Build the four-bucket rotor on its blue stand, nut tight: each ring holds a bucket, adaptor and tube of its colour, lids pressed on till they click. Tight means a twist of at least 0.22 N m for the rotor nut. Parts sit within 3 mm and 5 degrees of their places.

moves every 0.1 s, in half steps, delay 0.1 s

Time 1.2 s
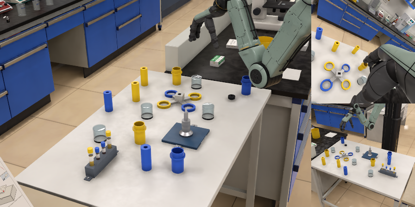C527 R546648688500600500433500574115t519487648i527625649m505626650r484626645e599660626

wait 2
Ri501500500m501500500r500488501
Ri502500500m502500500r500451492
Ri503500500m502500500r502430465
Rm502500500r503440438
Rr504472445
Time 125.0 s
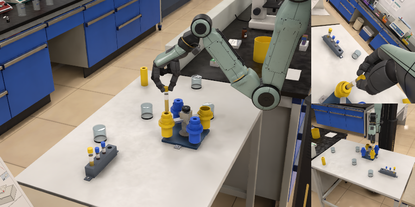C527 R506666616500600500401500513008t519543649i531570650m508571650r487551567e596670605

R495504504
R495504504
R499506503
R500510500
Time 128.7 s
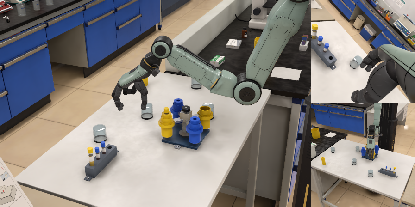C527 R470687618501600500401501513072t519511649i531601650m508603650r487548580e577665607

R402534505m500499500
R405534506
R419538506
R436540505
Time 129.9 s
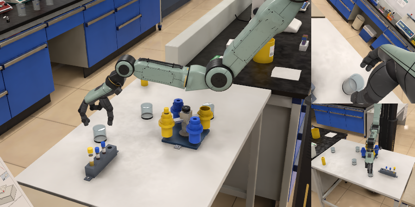C527 R438706620500600500401500513074t519510649i531602650m508602650r487548580e554653610

R500532500t500510500i500490500m500490500
R500518500t500510500i500489500m500489500
R500508500t500510500i500489500m500489500
Rt500510500i500489500m500489500
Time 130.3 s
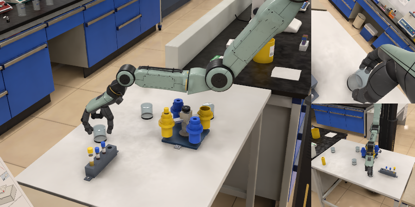C527 R438714620500600500401500513053t520519649i531591650m508591650r487548580e554653610

Rt500501500i500499500m500499500
Rt500507498i499497498m500497498r500500499
Rt501517496i499493498m500494497r500500497
R502496499t502523494i499489497m500490496r500500496
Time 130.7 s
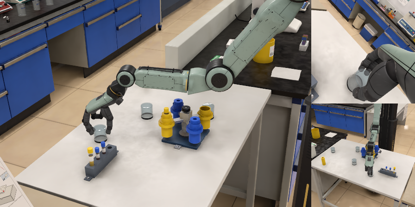C527 R438714620500600500401500513046t519522649i531586650m508586650r487548579e554653610

R504474498t502522495i499489498
R511452499t502523496i498487498m500488497r500500496
R529436499
R550432498t502522495r500500497
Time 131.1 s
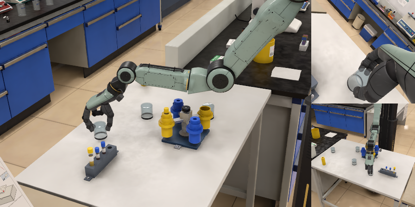C527 R440709620500600500401500513043t520524648i531586650m508586649r487548575e556654609

R569438495t502523495i499487497r500501497
R581446494
R589450495r500501497
R591452496
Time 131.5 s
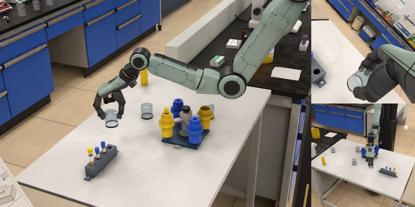C527 R456694619499600500401499513043t520523649i531585650m508585650r487549571e571662608

R593456495r500501498
R595456494
R595454494r500502499
R593454495
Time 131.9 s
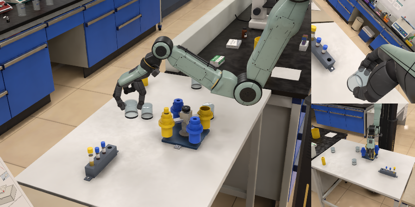C527 R477683618498600500401498513043t520523649i531585650m509585650r487550568e585668606

R591456496
R589458495
R578470495
R565486497
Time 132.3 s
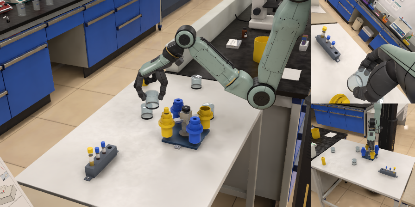C527 R495674617498600500401498513043t520523649i531585650m509585650r487552568e593670605

R546504498
R526520498
R511518499
hold
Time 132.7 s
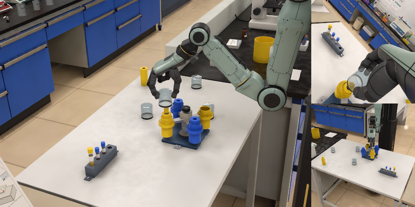C527 R505674616499600500401499513043t520523649i531585650m509585650r487552568e602671604

hold
hold
R499504498
R499508498
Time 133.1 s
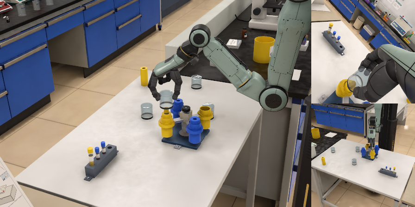C527 R505675616500600500401500513043t520523649i531585650m509585650r487552568e603671604

R499516498
R502522499
R502526499
R500526500
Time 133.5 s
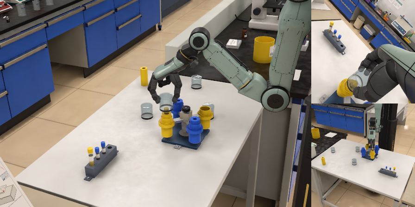C527 R505680616500600500401500513043t520523649i531585650m509585650r487552568e606671603

R500526500
R500526500
R500524500
R500520500
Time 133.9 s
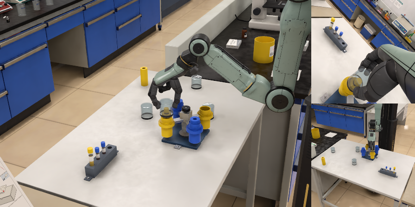C527 R505685616500600500401500513043t520523649i531585650m509585650r487552568e609672602

R500518500
R500520500t503523495r499500499
R500518500
R500516500
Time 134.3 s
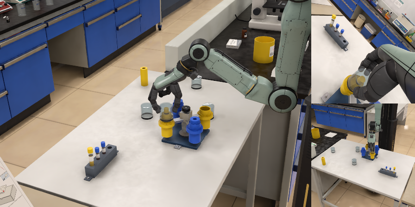C527 R505689616500600500401500513043t520523649i531585650m509585650r486552568e611672602

R502514499
R502520499
R500522500
R502522499t502524495
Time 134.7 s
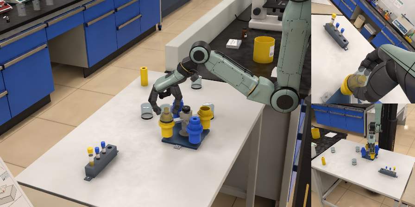C527 R505691616499600500401499513043t520523649i531584650m508585649r486552567e612672602

hold
R500518500
R500508500
R500500500
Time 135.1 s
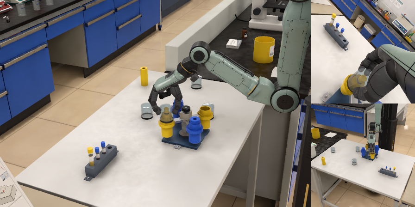C527 R505691616499600500401499513042t520523648i531584650m508585649r486552567e612672602

R500498500
hold
hold
Rt501512498i499494499m500494498
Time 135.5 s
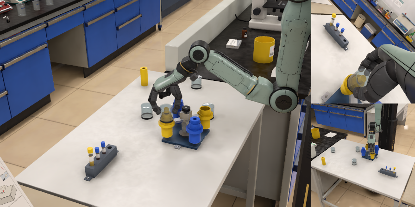C527 R505690616500600500401500513043t520523649i531584650m508585650r486552567e611672602

R500498500t500499500i500499500m500499500
R500496500i500501500m500501500
R500494500
R500492500t500501500i500501500m500501500
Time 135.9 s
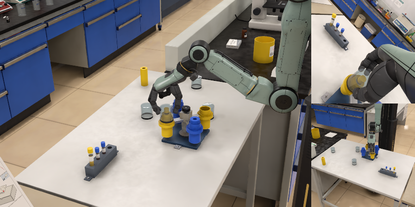C527 R505690616500600500401500513046t520520649i532586650m508586650r486552567e611672602

R500486500t500499500i500501500m500501500
R500468500t500496500i500505500m500505500r500500501
R499452503t500493500i499509500m500509500r500498506
R498446514502504499500t500495500r501497508
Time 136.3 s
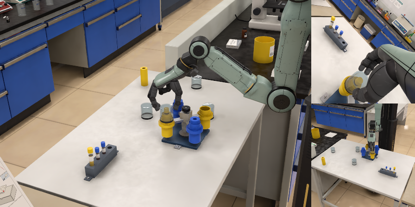C527 R505685616500600500401500513052t519518649i532589650m509589650r486551568e609672602

R494448529502506499500t500499500r501497508
R490462552499510498500t500502500r501499506
R485480574499514498500r500500504
R482496591500516500500r500500503
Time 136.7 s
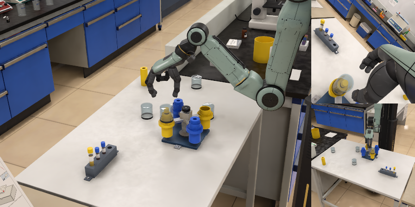C527 R503675627500600500402500521060t519516649i531595650m509596650r487548578e598670606

R479506599500518500500
R479512599500520500500r500500501
R479514599502520499500
R480514601503520501500
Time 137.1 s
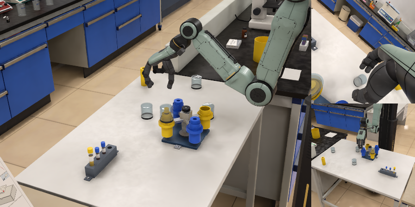C527 R499676647500600499406501533060t519517649i531595650m509596650r487548580e593669611

R480512601503520501500
R479514599503518501500
R479514599503518501500
R479514599503520501500
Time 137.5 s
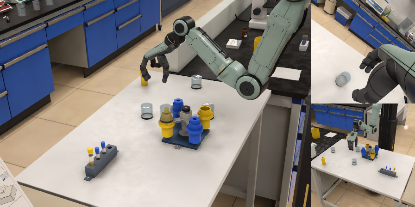C527 R494679669500600499411501546060t519517649i531595650m509596650r487548580e586667619

R479512599503520501500
R480512601503520501500
R480512601503520501500
R479514599503518501500
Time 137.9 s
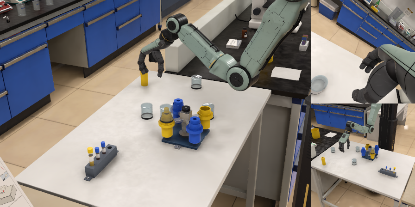C527 R489682694501600499420501560060t519517649i531595650m509596650r487548580e577660631

R477514600503518501500
R477512600503520501500
R479512599503520501500
R479514599503520501500
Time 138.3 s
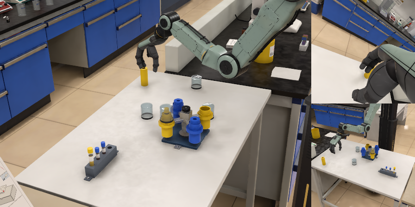C527 R485685714501600499428502570060t520517649i531595650m509596650r487548580e571655640

R479512599504520503500
R480512592504518503500
R480512583503516501500
R483514575503514501500
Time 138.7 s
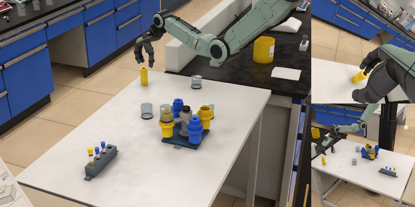C527 R480688737501600499440502580060t520517649i531595650m509596650r487548580e561640655

R486518562504512503500
R489522550504510503500
R492528533503506501500
R494528516503504501500
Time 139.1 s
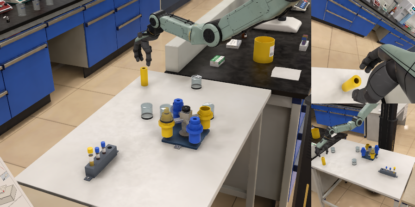C527 R478692748501600499446501584060t519517649i531595650m509596650r487548580e557631662

R497518504
hold
hold
hold
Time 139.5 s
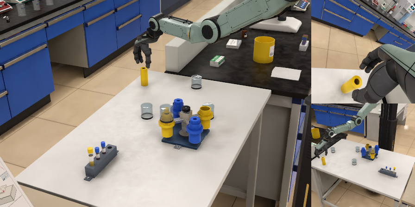C527 R478695749500600500447500585060t520517649i531595650m509596650r487548580e556627664

R499518498t500503500i500497500m500497500
R499534498t500506500i500494500m500494500
R500532500t500509500i500491500m500491500
R500522500t500511500i500490500m500489500
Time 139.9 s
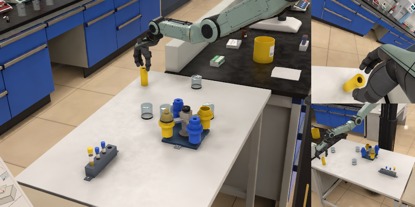C527 R478700749500600500447500585052t520520649i531591650m509592650r487548580e555627664

R500512500t500511500i500489500m500489500
R500504500t500510500i500489500m500489500
Rt500510500i500489500m500489500
Rt500505499i500497499m499497499
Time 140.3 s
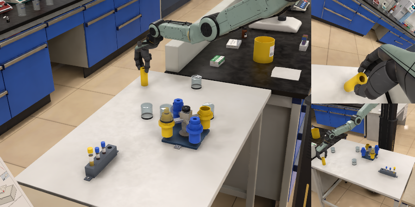C527 R478702749500600500447500585030t519530650i531579651m509579651r487548580e555625664

Rt502519494i499493497m499492496r500501497
Rt504533488i498487495m499487493r500500496
R500496500t504535487i497484495m499484493
R501476497t503535487i497482494m499482492r500500497
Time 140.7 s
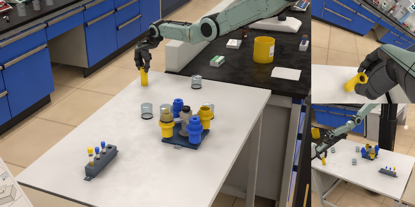C527 R478702749500600500447500585027t520533648i531579650m508579650r487548576e555626664

R503454492500498500500i497481494m499481492r500500497
R510452480500496500500r500500497
R516458468500494500500r500501497
R517464463499492498500r500501497
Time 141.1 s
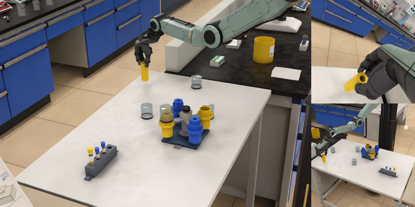C527 R479693746500600501445499584026t520533648i531578650m507579650r487549573e558632661

R522468454499490498500
R526472443497488499500r500501497
R530476434497486499500
R536476427499484498500
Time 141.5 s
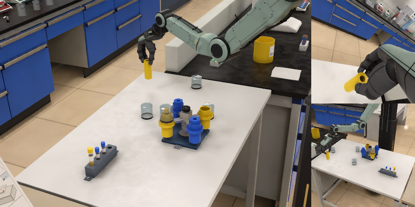C527 R484686735500600501439499579026t520533648i531578650m507579650r487550569e564643653

R538478419499482498500r500501498
R538476415497482499500
R539476410497482499500
R542476408497480499500
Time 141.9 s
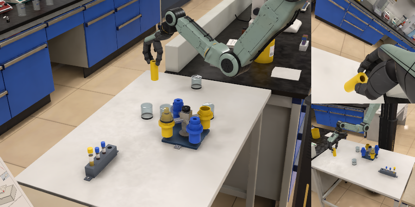C527 R494680714499600501428499569026t520533648i531578650m507579650r487551567e575657640

R542476408497480499500
R542474408496480497500
R543476410496480497500
R542476408497480499500
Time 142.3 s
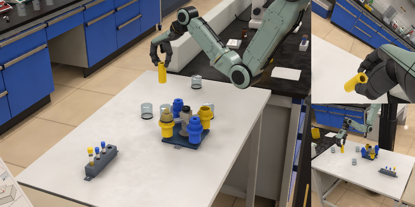C527 R503675697499600501419499559026t520533648i531578650m507579650r487551567e582662632

R542474408497480499500
R542474408496480497500
R540476409496480497500
R541476411499480498500
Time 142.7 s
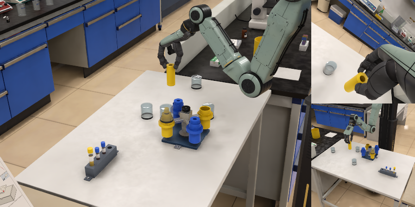C527 R513669674499600501411499545026t520533648i531578650m507579650r487551567e592668621

R540476414499482498500
R536478423496484497500
R530484434496486497500
R521496452497488499500
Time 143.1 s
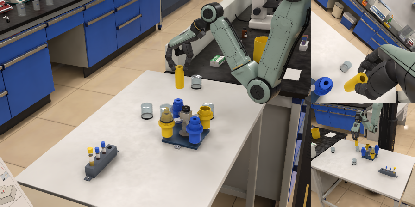C527 R521664657500600501406499534026t520533648i531578650m507579650r487551567e597670614

R512508470497492499500
R506510486
R502504495
hold
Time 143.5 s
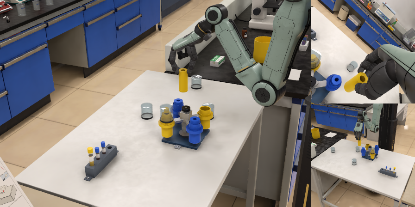C527 R523665653500600501405500530026t520533648i531578650m507579650r487551567e600670612

hold
hold
B493500500
B480500500
B467500500
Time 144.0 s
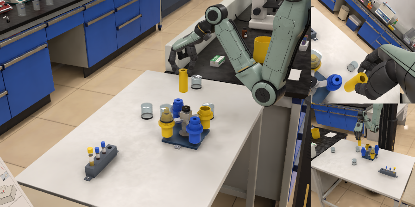C527 R524666652500600500405500530026t520533648i531578650m507579650r487551567e601670611

B458500500
B453500500
B455500500
B462500500
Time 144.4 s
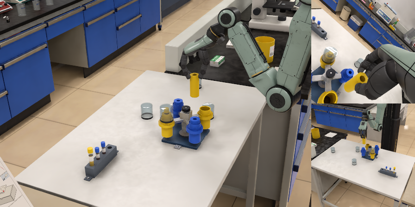C527 R536665639500600500405500530026t520533648i531578650m507579650r487551567e612670598

B473500500
B487500500
hold
hold
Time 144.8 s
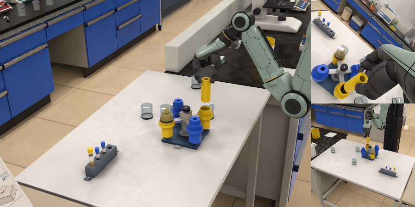C527 R544665630500600501405499530026t520533648i531578650m507579650r487551567e621670589

hold
hold
hold
hold
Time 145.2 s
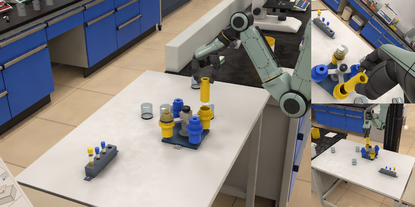C527 R544665631500600500405500530026t520533648i531578650m507579650r487551567e620670589

hold
R498532501t502534488i497481494m501482492
R498556501
R501548497
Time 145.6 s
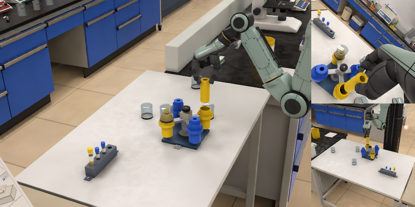C527 R544670630500600500405500530027t519533649i531578650m508579650r487551567e624671586

R502530499
R500528500
R501536502
R500538500t505535488i496482494
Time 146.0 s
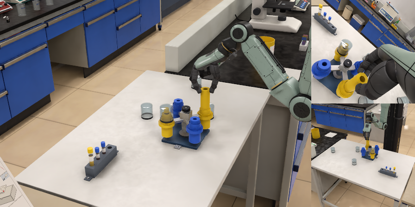C527 R544677630500600500405500530027t518532649i532577650m509579650r487551567e628671584

R502536499
R502536499
R500538500t506535487
R500538500
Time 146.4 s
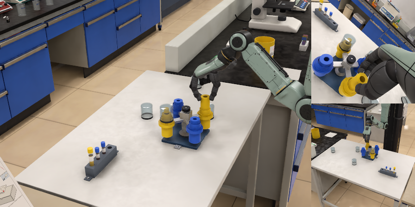C527 R544685630500600500405500530027t518532649i531577650m509579650r487551567e632672580

R503536501
R503526501
R500514500
R500506500
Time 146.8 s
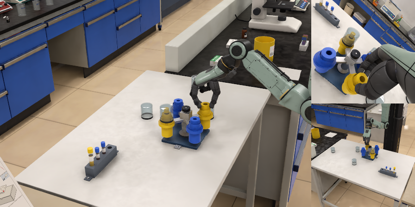C527 R544693631500600500405500530027t519532649i531577650m509579650r487551567e636672577

hold
R500502500
hold
Rt504527491i498486495m499487495
Rt501509498i499495499m500495499
Rt500499500i500501500m500501500
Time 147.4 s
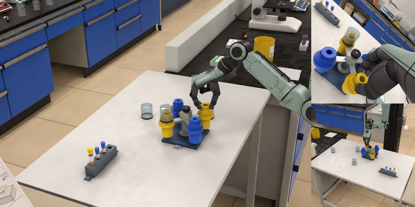C527 R544693631500600500405500530027t519532649i531577650m509579650r487551567e636672577

hold
Ri500501500m500502500
R500500500t500501500i500501500
R500498500t500498500i500503500m500504501
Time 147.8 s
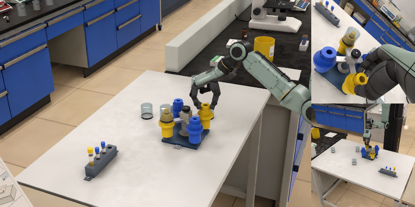C527 R544693631500600500405500530031t519529649i531579650m509580649r487551567e636672577

R500492500t500495499i499507499m500508500r500499504
R500484500t500493499i499509499m499511500r500497507
R497468499t501496500i500506500m499505500r500497508
R491452495t501499500m499501500r500499507
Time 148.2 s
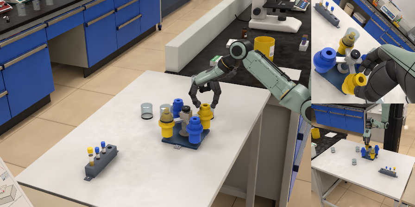C527 R544692630500600500405500530043t519525648i530586649m509587650r487550571e635672578

R477444489t500501500m500498500r500500505
R464448480i500499500r500500504
R445460469t500501500
R430476461
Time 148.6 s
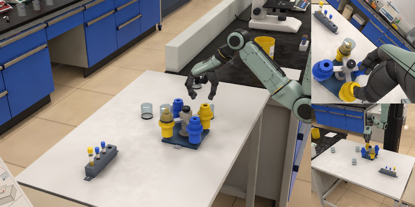C527 R539681628500600501405500531045t519524648i531588650m508588650r487548578e628671583

R417490454
R411500450
R408506449
R408510449
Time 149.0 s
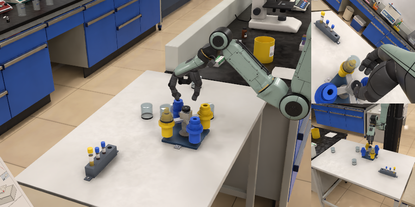C527 R522678618501600500405501531044t519524648i531588650m508588650r487548579e616670586

R410510448
R410510448
R408510449
R408510449
